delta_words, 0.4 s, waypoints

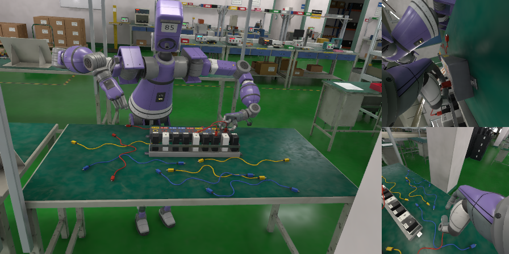R -246 427 1122, 33 90 28, 47 11 -88, 9, tips 18 30 106, 18 64 108, 6 43 74, -10 40 66. L 237 633 1421, -37 39 -84, 92 6 -38, 7, tips 16 -31 106, 18 -61 108, 6 -44 66, -10 -42 58. Base. Camera 692, 3 40 91, 100 -7 0

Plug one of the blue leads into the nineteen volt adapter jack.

R right 1 ccw 1 close 1t500499500i499500500m500500500r500500500 L right 1 up 1 away 1 ccw 1 open 2t501501500i500498499m500500506r500501507 B500500500
